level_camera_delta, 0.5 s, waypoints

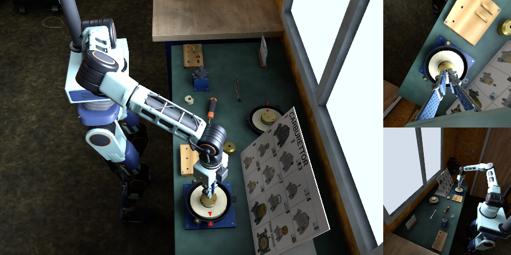R 48 1057 572, 1 100 0, 62 -1 78, 9. Camera 1160, -1 78 62, 100 1 0

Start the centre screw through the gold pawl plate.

R499504498499495500492
